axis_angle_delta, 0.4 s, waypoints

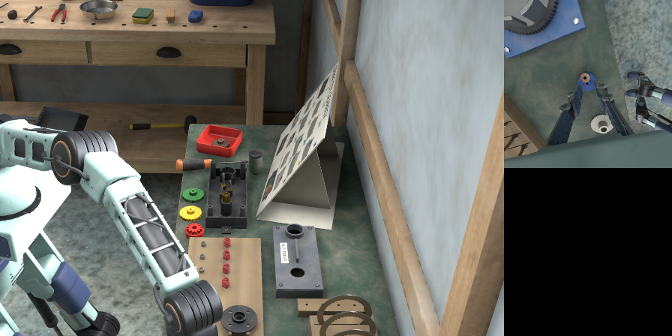R 582 -391 58, -1 1 -100, -99 -16 1, 30. Base. Camera 799 -1054 1051, -16 81 -56, 98 22 3

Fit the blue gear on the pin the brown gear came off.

position: 0.0 0.0 -0.4; rotation: -0.19 -0.19 0.96 0.9
base: 0.0 0.0 0.0
